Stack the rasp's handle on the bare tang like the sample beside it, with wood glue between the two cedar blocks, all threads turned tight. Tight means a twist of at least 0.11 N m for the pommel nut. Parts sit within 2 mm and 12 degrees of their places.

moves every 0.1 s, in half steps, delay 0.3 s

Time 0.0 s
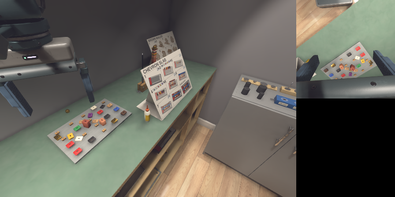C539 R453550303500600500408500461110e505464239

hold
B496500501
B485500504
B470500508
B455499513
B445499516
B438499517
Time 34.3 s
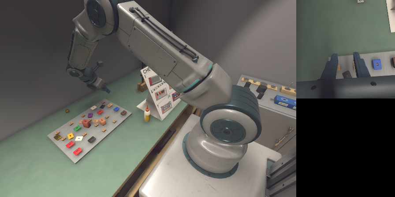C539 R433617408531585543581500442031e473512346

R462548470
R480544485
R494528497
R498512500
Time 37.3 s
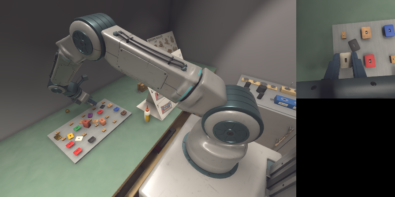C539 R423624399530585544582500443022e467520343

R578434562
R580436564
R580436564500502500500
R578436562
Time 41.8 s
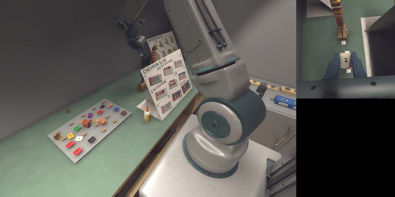C539 R490578456532585542579500439022e510489362

R500590500
R500590500
R502582500
R500570500
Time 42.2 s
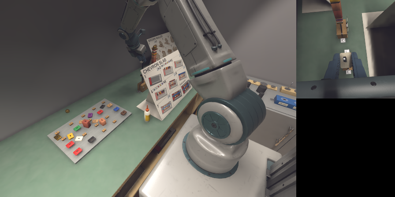C539 R490590456532585542579500439022e507493365

R500550500
R500534500
R500520500
R500512500
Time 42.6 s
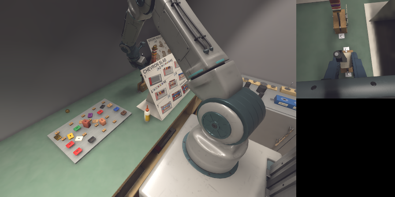C539 R490607456532585542579500439022e502502370

R500506500
hold
hold
hold
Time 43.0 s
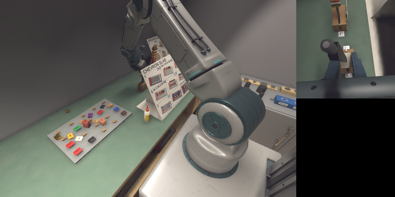C539 R490610456532585542579500439022e501504371

R500502500500500500510
R500502500500500500509
R500500500
R493492491
R483486477
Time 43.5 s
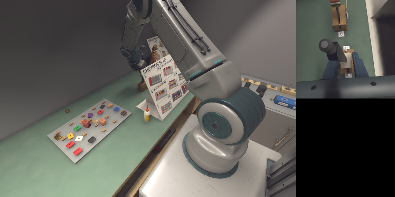C539 R490610456532585542579500439032e501504370

R462482454
R444484436
R432492422
R429502417
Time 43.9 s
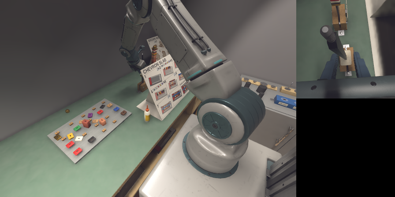C539 R489609454532585542579500439031e500502369

R427510417500498500500
R425518417
R427522417
R425524419498498500500
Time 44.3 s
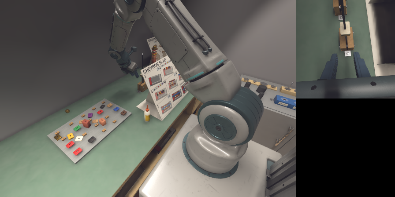C539 R477608439532585543580500439031e494499360

R427522419
R425522419500498500500e458516456
R425522419500498500500e456518453
R425524419
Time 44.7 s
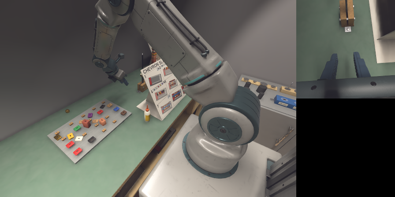C539 R462612422532585543580500440031e486500351

R427524419500498502500
R429528419
R437536431500498500500
R449548444
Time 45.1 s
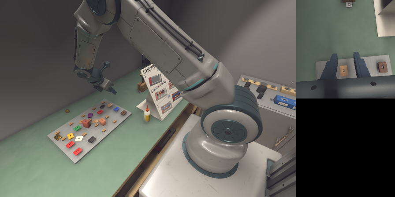C539 R446616405531585543581500441031e477504343

R467550465
R484542484
R497526495
hold
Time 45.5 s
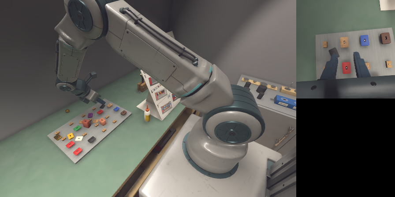C539 R433625390531585544582500442031e468513335

hold
hold
hold
R500512500500498500500
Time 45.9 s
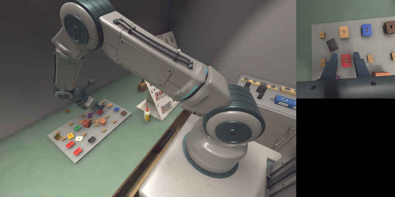C539 R432629388531585543582500442031e467515335

R500526500
R500530500
R500524502
R500516500
R500510500
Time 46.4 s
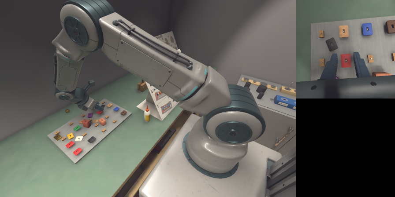C539 R432632388530585544582500443031e466517335

R500506500
hold
hold
R500498500500500500484
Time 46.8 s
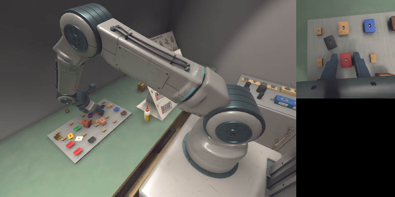C539 R432636388530585544582500443031e465520336

hold
hold
hold
hold
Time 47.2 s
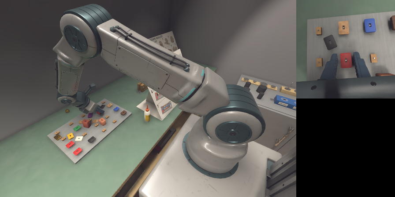C539 R432636388530585544582500443022e465520336

hold
R502482500500500500490
R504460503
R514434516
R528418532
R544414549498502500500
